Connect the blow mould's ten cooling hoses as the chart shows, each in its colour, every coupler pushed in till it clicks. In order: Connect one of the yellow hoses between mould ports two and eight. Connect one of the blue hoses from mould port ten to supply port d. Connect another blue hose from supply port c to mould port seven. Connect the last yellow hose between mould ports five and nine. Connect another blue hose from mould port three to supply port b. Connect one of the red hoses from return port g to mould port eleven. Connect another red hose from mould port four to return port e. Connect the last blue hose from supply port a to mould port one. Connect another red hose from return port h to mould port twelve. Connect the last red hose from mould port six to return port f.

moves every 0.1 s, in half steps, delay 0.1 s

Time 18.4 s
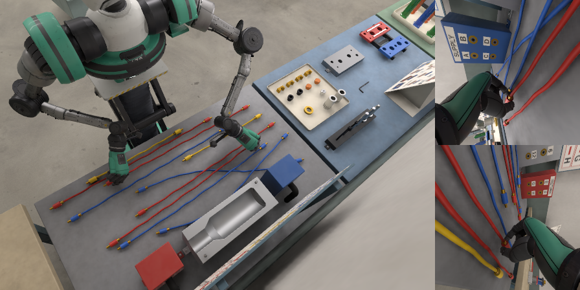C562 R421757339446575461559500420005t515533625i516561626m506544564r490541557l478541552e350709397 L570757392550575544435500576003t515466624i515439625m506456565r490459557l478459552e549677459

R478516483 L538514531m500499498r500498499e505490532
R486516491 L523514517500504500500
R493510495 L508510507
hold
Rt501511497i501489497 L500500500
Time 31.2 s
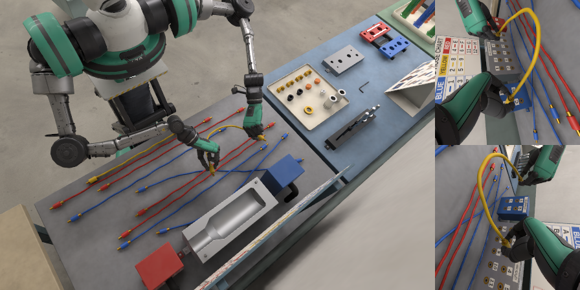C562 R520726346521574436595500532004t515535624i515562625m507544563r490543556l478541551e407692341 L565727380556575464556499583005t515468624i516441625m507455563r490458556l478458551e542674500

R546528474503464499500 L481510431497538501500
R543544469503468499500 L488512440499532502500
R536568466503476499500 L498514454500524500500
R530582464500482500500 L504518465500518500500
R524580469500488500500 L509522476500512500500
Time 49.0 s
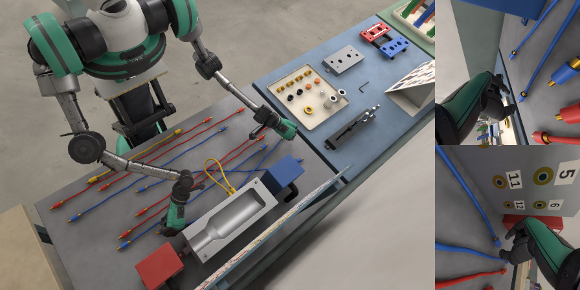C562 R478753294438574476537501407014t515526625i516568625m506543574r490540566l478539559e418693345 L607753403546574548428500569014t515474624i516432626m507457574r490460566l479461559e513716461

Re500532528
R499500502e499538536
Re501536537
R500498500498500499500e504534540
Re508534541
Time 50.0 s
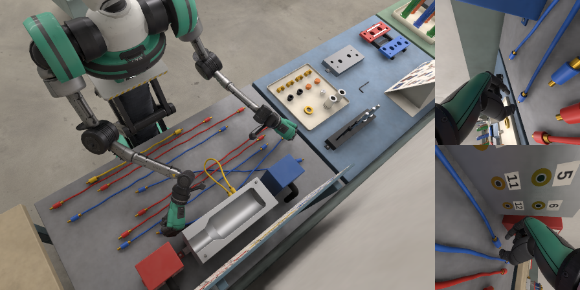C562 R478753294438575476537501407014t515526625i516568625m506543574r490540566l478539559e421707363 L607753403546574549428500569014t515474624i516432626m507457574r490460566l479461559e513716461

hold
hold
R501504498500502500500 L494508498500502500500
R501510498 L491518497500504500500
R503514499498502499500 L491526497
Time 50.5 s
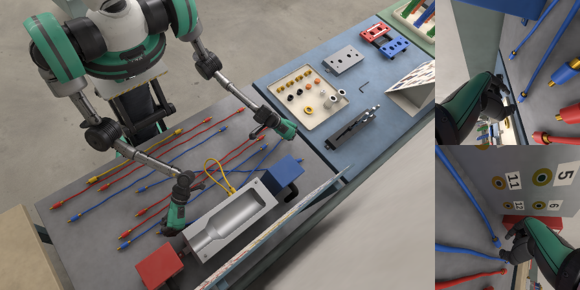C562 R478754294438574476537501407014t515526625i516568625m506543574r490540566l478539559e422708365 L607754403546574548428500569014t515474624i516432626m507457574r490460566l479461559e513716461

R503518499498504499500 L491528497500502500500
R503520499 L494526498
R501520498 L498522499500502500500
R500516500 L500518500
R500512500 L498514499
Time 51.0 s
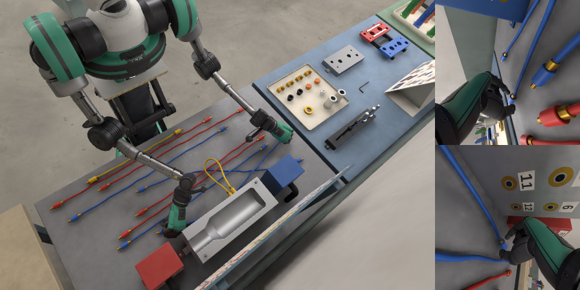C562 R479759294437574477535500406014t515526625i516568625m506543574r490540566l478539559e425707366 L605760402547574547429500571014t515474624i516432626m507457574r490460566l479461559e511716461

hold
R500502500
Lt501500500
hold
Rt501504500i500498500 Lt501498500i500504499
R498500499t501506500i500496500 L500500500t501496500i500506500
R498498499 Li500505500
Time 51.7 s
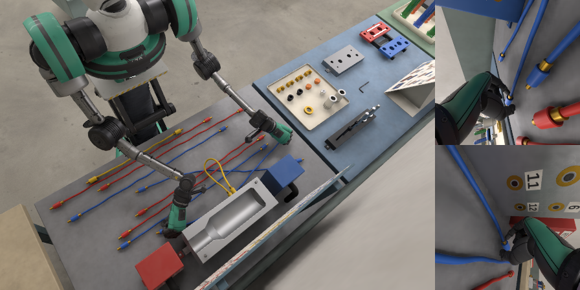C562 R479760294437574477535500406013t514528625i515567625m506543574r490540566l478539559e425707366 L605762402548574547430500571013t514473624i515434625m507457574r490460566l479461559e511717461

Rt501506500i500495500 Lt501496500i500504500
Rt500505500i500495500 Lt501496500i501506500
Rt500505500i500495500 Lt501496500
Rt500504499i500496499 Lt500496500
Rt501510496i501490496m500500498r500500498l501500498 Lt501494498i501507497
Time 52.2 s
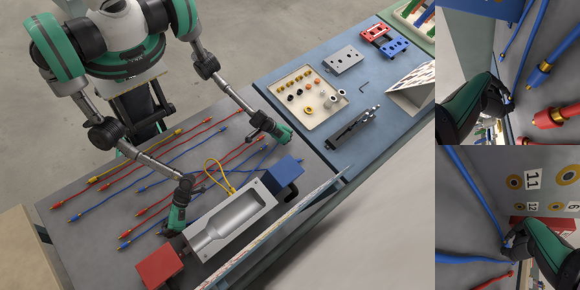C562 R478760294437574477535500406005t515533625i515563626m506543574r490540566l478539559e425707366 L605762402548574547430500571006t515469625i516439626m507457574r490460566l479461559e511717461

Rm500500497r500500497 Lt501488496i502513495m500500497r500500497l500499498
Rt501508497i501493498m500500497l501500497 L500500500t502485495i503516494l501500497
R499494502m500500497r500500497 L499492502t501491497i501509497m500500497l501500497
R499486504m500500497r500500497l500500498 L497484503t501493498i501507498m500500497r500500497l501500498
R497476509500498500500m500500497r500500497l500500498 L495468507m500500497l500500498
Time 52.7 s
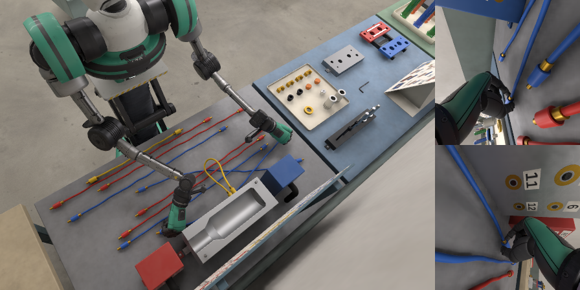C562 R478759294437574477535500406004t515534624i515562625m506543570r490540562l479540556e425707366 L605761402548574547430500571005t515468624i516440625m507457571r490460563l479461556e511717461

R493468512 L492456510m500500497r500500497l500500498
R487464517500490500500m500500497r500500497l500501498 L490454515500502500500m500500497r500500497l500500498
R482466521500482500500e444524501 L489460519500506500500
R473474526500474500500t501508498i501492498m500500497r500501498l500501498e422524492 L489470524500508500500m500500497r499499498l500499498
R469478533501468503500t501510497i502490497m500500497l500501498 L488476527500510500500
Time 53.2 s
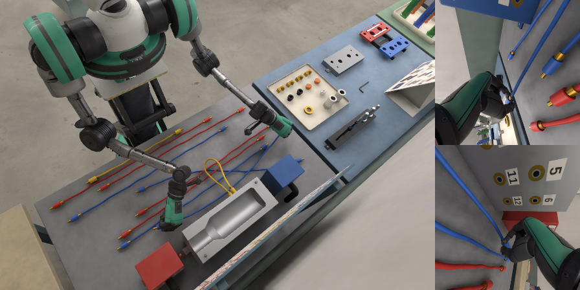C562 R476751298440575471544499410004t515534624i515562625m506544566r490540558l479541553e416711367 L603751406549574546432500573005t515468624i516440625m507456567r491460559l479461553e510717466

R463482542501468503500t501512496i502488496m500501498r500501499 L485480535500510500500
R458482551502474501500t501514496i502487496m500501498r499501499e418524525 L480482544500510500500m500499498r500499499l500499499
R450482565500486500500t501515495i502485495m500501499l500501499 L470482553500508500500
R444482577500494500500t502517494i503484494r500501499 L461482560500506500500t501491498i501509497r500499499l500499499
R440482580r500501499 L457482563502506501500t501489497i501511496r500499499
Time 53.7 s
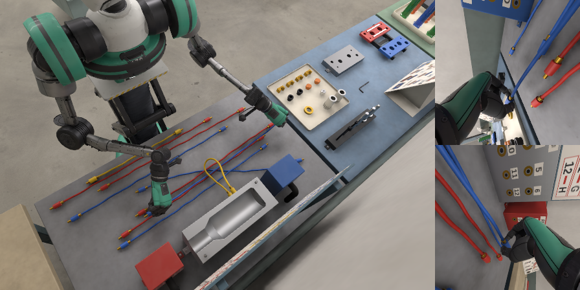C562 R465746310448574458562499422004t515534624i515562625m507545563r490541557l478542551e394717370 L597746416553574541438501579006t515468624i516440625m507455564r490458557l478459552e506717480

R441482578 L456480562502506501500t502487496i502513495
R457478565501496503500r500501499 L464476546500512500500t502485495i503514495r500499499
R473472545501486503500 L473472528500520500500t502483495i503515495m500500499
R490466520502474501500 L483468506502530501500t502483494i503516494
R502464505502466501500 L486462491502536501500t501485495i501515494
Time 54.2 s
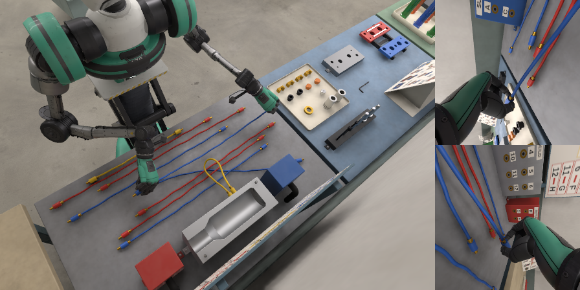C562 R453740326451574454568500427004t515535624i517562625m507545563r490543556l478542551e378718377 L588740428558574534449501586005t515468624i517441625m507455563r490457556l478459551e499714498

R510460497500464500500e464478472 L489458483500538500500t502484495i502517494
R511460498500462500500t502514495i501485495e462474469 L490460481500538500500
R513462499500462500500t502513496i501487496 L490462481500538500500
R517466500500462500500t502514495i502485495 L487464476499538502500
R526470499500462500500t502516494i503484494 L481470470499538502500
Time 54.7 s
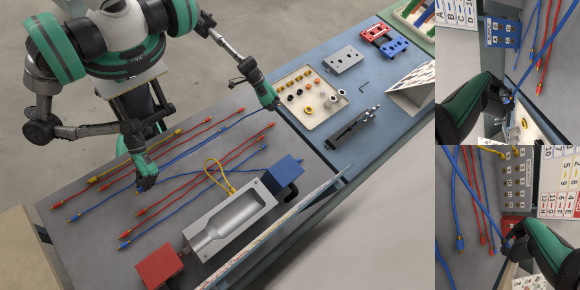C562 R457730326469574440589500454004t515535624i516562625m507545563r490543556l478542551e368713371 L585730423566574513480500598004t515468624i518441626m507455563r490457556l478459551e506703511

R532474499502462501500 L478476462500538500500
R536478501503462499500i502483494 L475478457500540500500
R538480501501462498500 L474480454499540502500
R540480502501462498500 L474480454499538502500
R540480502500462500500 L474480454500538500500
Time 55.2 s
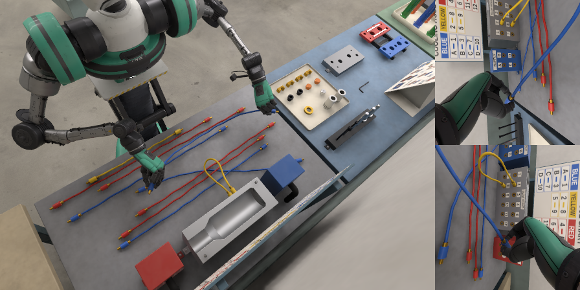C562 R467724326491574433599500487004t515535624i516562625m507545563r490543556l478542551e365707363 L579723411566574489515500599004t515468624i518441626m507455563r490457556l478459551e517691516

R544486503500460500500 L471486451500540500500
R550494508503460499500 L466492447499540502500
R558504511503462499500 L460504440499538502500t503483494
R567514514503462499500 L457514433500538500500e559456462
R572520518501460498500 L453520431500538500500e550478452
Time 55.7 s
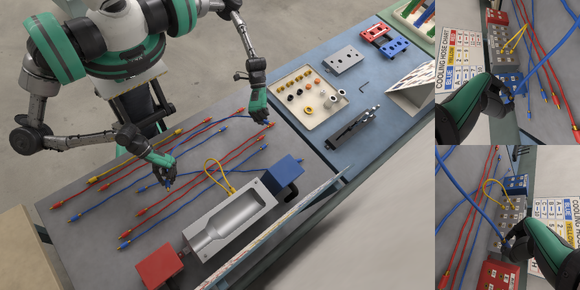C562 R481722328514574434598500522004t515535624i515562625m507545563r490543556l478542551e368703356 L570722396559574468548500588004t515468624i518441626m507455563r490457556l478459551e530678513

R574524519500460500500 L457522433500538500500e531516445
R572530512502464501500 L464528431499536502500e512556438
R570538500503468499500 L473538428499532502500
R565550479501474498500 L492552429497526501500t504484495i501517493
R558560459501482498500 L514564433498518499500
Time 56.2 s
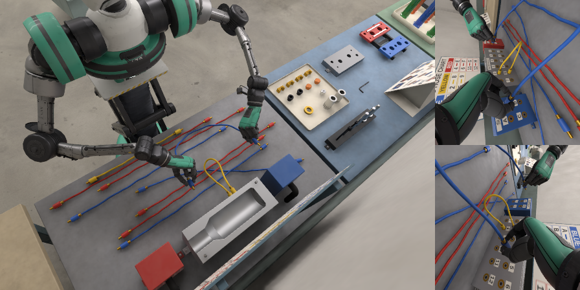C562 R501729331534574442586500551004t515535624i515562625m507545563r490543556l478542551e380703350 L561730377546574451573500569004t515467624i518440626m507455563r490457556l478459551e538684498

R551568448502488501500 L530572436500514500500
R546570445502490501500 L535574440500510500500
R539560453501492498500 L529566449500506500500
R528550464 L522552463500504500500
R517534478500498500500 L515532478
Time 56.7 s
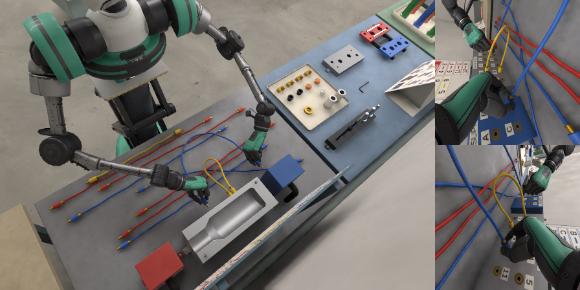C562 R514745319540574446580500559004t515535624i515562625m507545563r490543556l478542551e393701347 L568748361540575447580500560005t517468624i516441625m507455562r490457556l478459551e535699476

R508520490 L508518490t501483494i503515494
Rt500513496i502486495 L503508497t500485495i502513495
Rt500508498i502491497 Lt500491497i501508497
Rt500506499i501493498 Lt499493498i500507498
R500500500 Lt500493498
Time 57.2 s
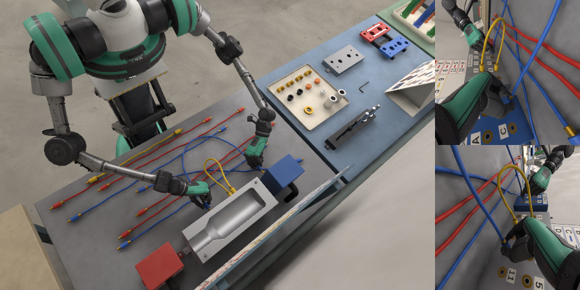C562 R515749316540574447580500560005t515534624i516561625m507545563r490543556l478542551e397701347 L569752359540574447580500560005t516468624i516440625m507455562r490457556l478459551e534701471

Rt501508498 Li501507498
R501502496502500501500 L503500499502504501500m500500501
R505504491505500504500 L507500492505508504500
R509504488507500505500 L509500486507510505500
R512502485505500504500 L511500483505508504500
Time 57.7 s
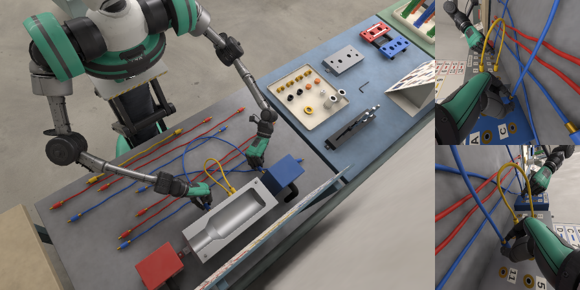C562 R516750315539576448580500560005t515533624i515562625m507545563r490543556l478542551e399701347 L570752358537576447582500557005t516468624i516440625m507455563r490457556l478459551e534700469

R509498486 L509500486
R506496489 L506496489
R503494492 L504496495t500492498i501509497
R502496494500502500500t499509497 L503496497
Rt499511497i501491497 Lt499490498i502510497
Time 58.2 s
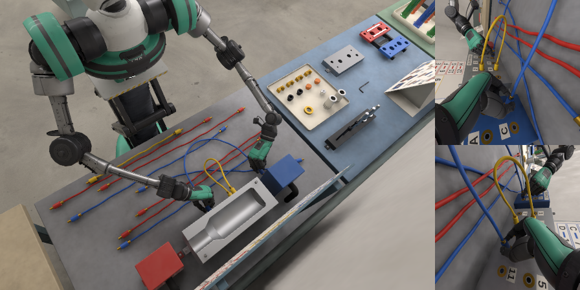C562 R518750313538578450580500560005t516533624i515562625m507545563r490543556l478542551e402700346 L571752356534578447584500555005t516468624i516440625m507455563r490457556l478459551e535699463

Rt500512496i502489496 Lt499488496i502512496
Rt500513496i502487496 Lt499486496i502513496m500499499
Rt500517494i503484494 Lt500483494i503517494
Rt502527489i505474489m500500501r500500501l501499501 Lt501473489i505527487m500500501
R501498496t503534484i506468484 L503500497t502467484i506533482m500500501
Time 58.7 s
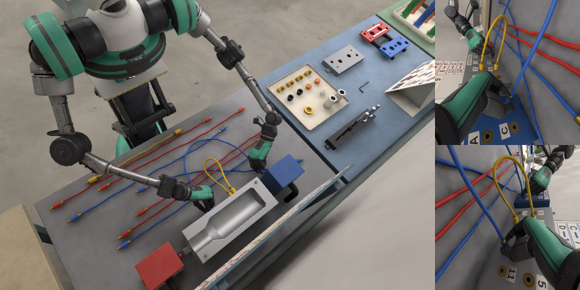C562 R518750313537578449580500559004t516534624i516561625m507545563r490543556l478542551e403700346 L571752356534578447584500555005t516468624i517441625m507455562r490457556l478459551e535699463

R503498491r499500500 L505500493i506533482
R506496485t503534483m500500499l500500499 L509498488t502466484i506533482
R506496477i506468484 L514496486m500500499
R507498475r500501499 L514498484
R509496471 L518496481
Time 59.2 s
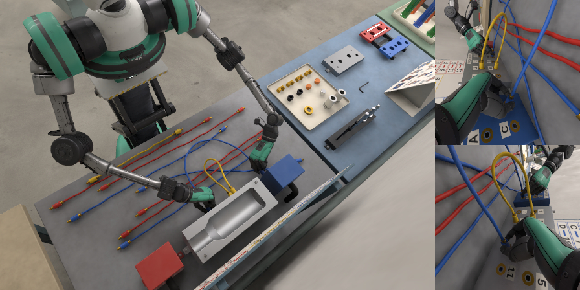C562 R518749311537578450580500560002t516536624i516561625m507545563r489542556l478542551e404699346 L573752355534578447584500555004t516467624i516441625m507455563r490457556l478459551e535699461

R510496467 L521496478
R511496466t501532484i505467483 L521496478
R509498469t502532484 L520498480t502467485
hold
hold
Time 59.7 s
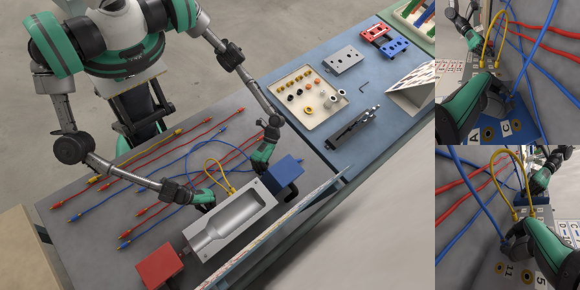C562 R519749310537578451580500560002t518537623i517562625m507545562r490543556l478541551e406698346 L574751353533578447584501554003t519466623i517440625m507455563r490457556l478459551e535698457

R504500482 L510500489
R502500494 L503500497
R502502501 L497502501
R500504506 L495502502
R500502506 L495502502
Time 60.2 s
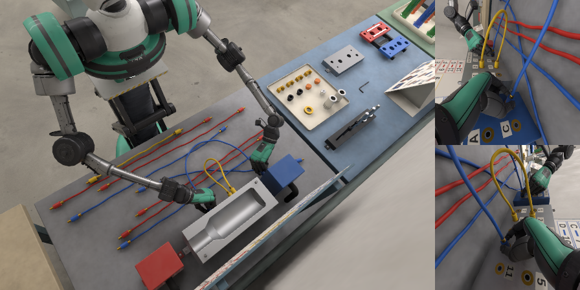C562 R519749310537578450580500560002t517536624i517562625m507545562r490543556l478541551e405699346 L573752353534578447584500555004t518467624i516441625m507455562r490457556l478459551e535699459

Rt503533483 Lt503466484
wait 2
Rt502519493i503481493 Lt501480493i503520492
Rt500502500i500498500 Lt500498500i500502500
Rt500499500i500501500 Lt500501500i500499500
Rt500499500i500502500 Lt500501500i500499500
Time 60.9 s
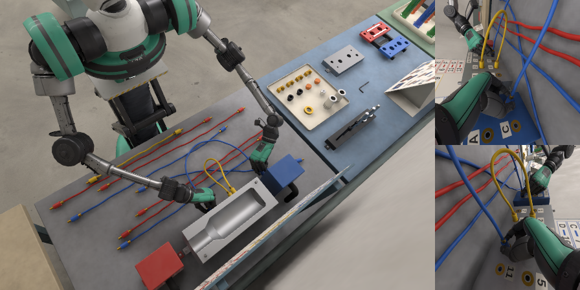C562 R519749311537578449581500559005t516534624i516563625m507545562r490543556l478541551e405699346 L573752354535577447583500555006t517468624i515440626m507455562r490457556l478459551e535699460

Rt500499499 Lt501501499i500498499
Rt501499499i500503500 Lt501501499i500498499
Rt500494499i499504500m500499504r500499502l500499501 Lt500505500i500494500m500500502r500502502l500501502
Rt500493500i499503500m500498507r500498506l501498505 Lt499505500m500501507r500501504l501503503
Ri499501500m500499509r500499504l500499504 Lt498503501m500501505l501502505
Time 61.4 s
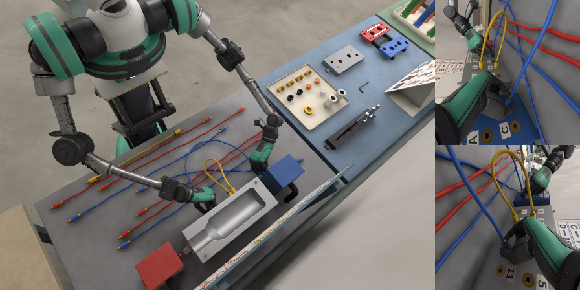C562 R519750311537578449580500559011t516529624i516567625m507544564r490542557l478541551e405699346 L573752354534578447584500555012t517472624i515435625m507455564r490458557l478459552e535699460

Rt499498501r500497504l501499506 Lm499500506r500501506l500501503
R497496501m500500502r500498504 L499498502m499500502r500501505l500500503
R496488505t500501500m500500502l501499504 L496494505m500500502r500501505
R492474510t500501500m500500502l500500502 L491490512m500500502r500500502
R487458517r500500502 L487484519r500500502l501500502
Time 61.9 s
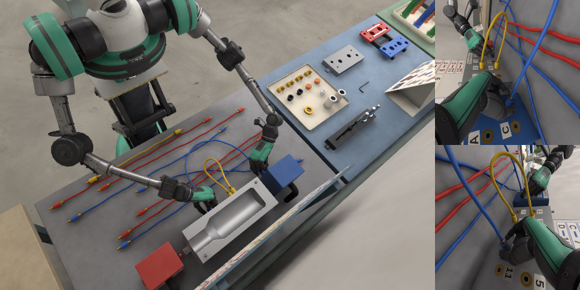C562 R519748312537578449581500559014t515526624i515567625m507543572r490539564l479539559e404699346 L572751354535577447584500555015t515474625i516432625m506456570r490460565l478461557e535699461

R482448521m499501502 L483480523m500500502
R478444524r500501501 L482476525m500500502
R470448519500506500500r500501501 L480474527500494500500m500500502l500500501
R455456513500514500500 L478470530500486500500m500500502
R436470506500522500500 L473466533500478500500
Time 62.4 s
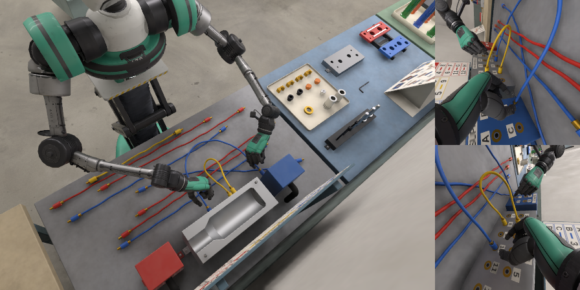C562 R512735317536577448582500557014t515526624i515567625m506544574r490540566l478539559e396698344 L568746361536577448582500558015t515474625i516432625m506456573r490460566l479461559e536698471

R419482500499528502500 L470462536500470500500
R409488492497534501500 L467458537500464500500
R405492491497538501500 L467456537500462500500
R405494491498538499500 L465460536500462500500
R407498491498538499500 L468466535500462500500
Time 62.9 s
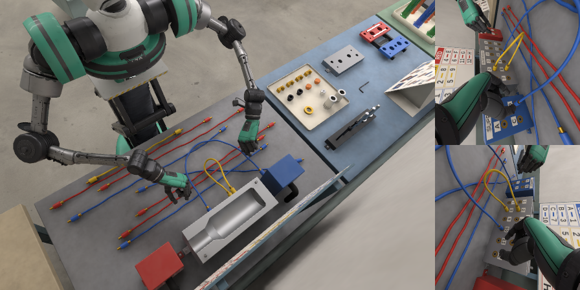C562 R490731316520577439595500532014t515526624i516567625m506544574r490540566l478539559e377698347 L560735371550577461561500579015t515474625i516432625m507456574r490460566l479461559e536693488

R408502489499538502500 L470480534501460498500
R410508490499538502500 L473494533499460497500
R412514489497538501500 L475506533499460497500
R412518489497538501500 L475514533501460498500
R412518489499538504500 L475518533501458498500
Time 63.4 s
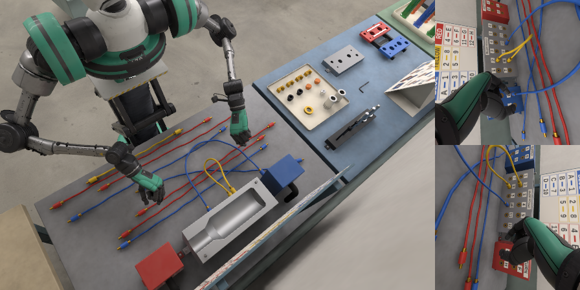C562 R465732313499576435600500499014t515526624i516567625m506544574r490540566l478539559e359697354 L553732380562576480531500595015t515474625i516432625m507456574r490460566l479461559e527699495

R412518491499538504500 L475520533500458500500
R412520489497538501500 L475520533500460500500
R412520489497538501500 L475520533501460498500
R412520489499538502500 L475520533501460498500
R412518489499540502500 L476520531503460499500
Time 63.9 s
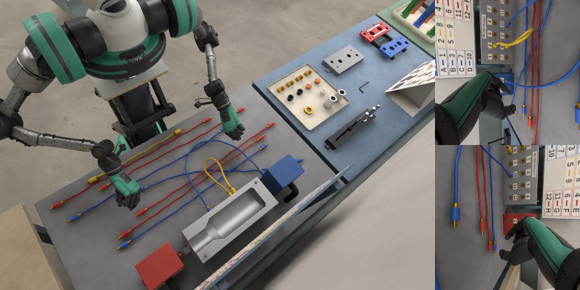C562 R441737310478576439594500466014t515526624i516567625m506544574r490540566l478539559e347693362 L546737390566575503495501600015t515474625i516432625m507456574r490460566l479461559e510710496

R411520486499540504500 L476520531503460499500
R411520486499538504500 L475522533503460499500
R412522489499536502500 L474522531501462498500
R414524490497534501500 L476524530501466498500
R417528488497530503500 L477530528502470501500
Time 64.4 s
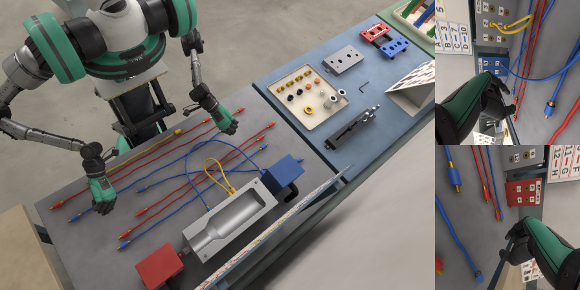C562 R418742307459575449577500437014t515526624i516567625m506544574r490540566l478539559e339688367 L540742399561575525461501592015t515474625i516432625m507456574r490460566l479461559e494717493

R425534489499524502500 L479536528502474501500
R433538492499520502500 L482538525502480501500
R437538492499518502500 L485538524501482498500
R447532493499514502500 L484534520501486498500
R462522494500510500500 L488524515500490500500
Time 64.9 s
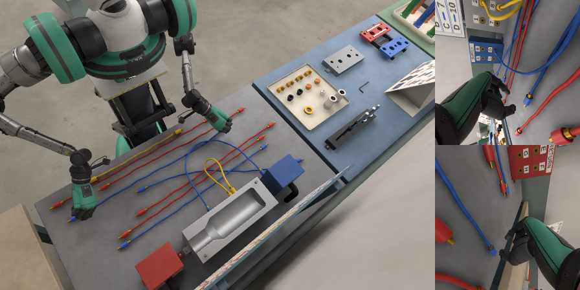C562 R399751304449575457563500423014t515526624i516567625m506544574r490540566l478539559e334684373 L534751407555574538443501582015t515474625i516432625m507456574r490460566l479461559e484718493

R477512498500506500500 L495514509
R490504498 L499506504500498500500
hold
hold
R501506503 L497508497502492501500
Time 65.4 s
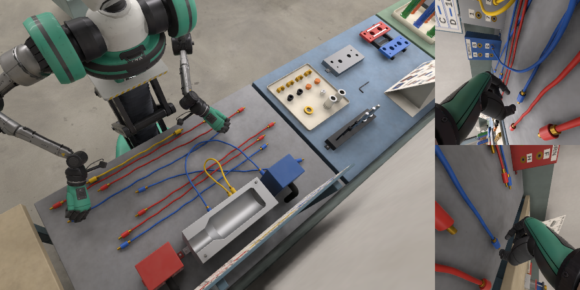C562 R395753304447575459561499421014t515526624i516567625m506544574r490540566l478539559e333684375 L533753408554574539440501580015t515474625i516432625m507456574r490460566l479461559e482718493

R501512503501502503500 L496518494502486501500
R501518503 L494524493500484500500
R501520503 L493526495500486500500e493508478
R501520503 L495524496
R499520502 L498520499
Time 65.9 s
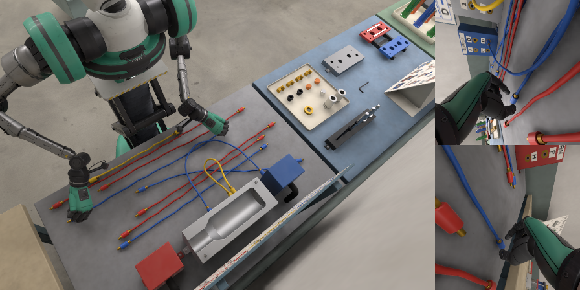C562 R395757304446574460560501420014t515526624i516567625m506544574r490540566l478539559e334687375 L532759407549574546432500573015t515474625i516432625m507456574r490460566l479461559e480720488

R499516502 L500516500
R500512500 L500512500
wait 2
Ri499501500
L500502500i499500500
Rt500503500i499499500 Lt501496500i499503500
Rt500505500i500496500 Lt501494500i500505500
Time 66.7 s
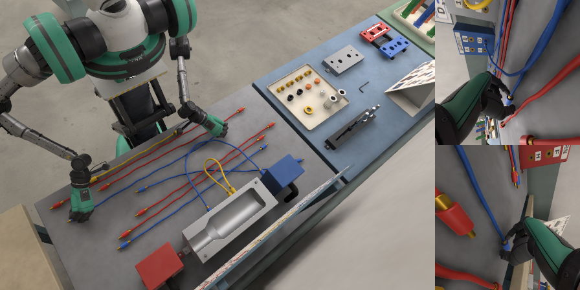C562 R395760305446574460560500420014t514526624i515567625m506544574r490540566l478539559e335689376 L531762407549574546432500573015t514474625i515432625m507456574r490460566l479461559e480720487

R500498500 L502498501t501494500
Rt501505500i501495500 Lt502494500i501506500
Rt500504500i500495500 Lt501494500i501506500
Rt500504500i500496500 Lt501497500i500501500
Rt500501500i500499500 Lt501494498i501506498r500500499
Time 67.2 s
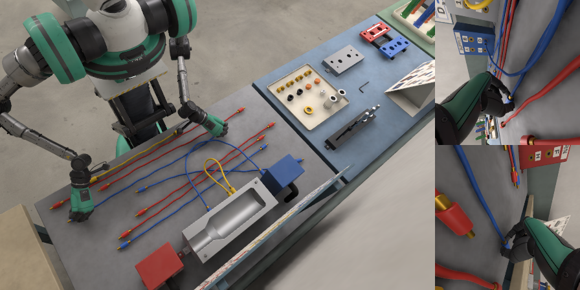C562 R395760305446574460560500420006t515532625i515563626m506544574r490540566l478539559e335689376 L532761407549574546432500573005t515468625i515438626m507456574r490460566l479461559e480720487

Rt501507498i501493498m500500499r500500499 Lt502489496i502511496m500500497r500500497l500499498
Rt501514495i502486495m500500497r500500497l501500497 Lt501490496l501500497
Rt502517494i503483494 Lt501492498i501508498m500500497r500500497l501500497
R499494502i503483494m500500497r500500497 L497492501m500500497r500500497l501499498
R498484506t502517494i503482494m500500497r500500497l501500498e492484493 L494482504m500500497r500500497l500500498
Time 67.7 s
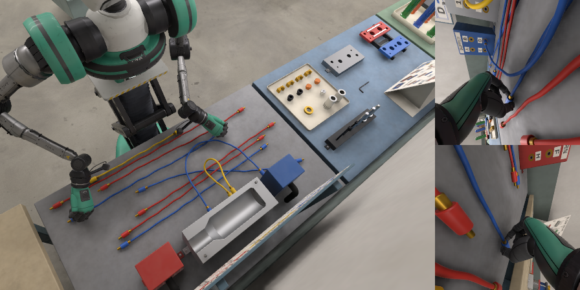C562 R395760305446574460560501420004t515534624i516561625m506544572r490540563l479539557e335689376 L532761407549574546432500573004t515467624i516439626m507456571r490460563l479461556e480720488

R497470508m500500497l501501498 L493466508501498503500m500500497r500500497l500500498
R500460504500498500500m500500497r500500497l500500498 L489454513503498503500
R508454496500494500500m500500497r500500497l500500498 L483448522510498508500m500500497r500500497l500499498e508496507
R518452485500490500500 L476450531516498514500t501492497i501509497m500500497l500499498e508498503
R530454477501484503500m500500497r500501497l500501498 L475452538520498520500t501490496i501510496m500500497r500499498
